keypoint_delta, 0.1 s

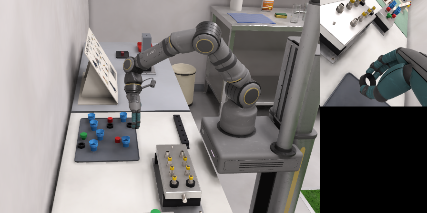R -55 685 1213, -1 100 0, 6 0 -100, 20, tips 13 24 104, 20 56 105, 5 57 105. Base. Camera 812, 2 45 89, 100 -5 0

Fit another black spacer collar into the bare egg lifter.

R545486443498500484505500515t501517494i499492498m500491497 B500500500
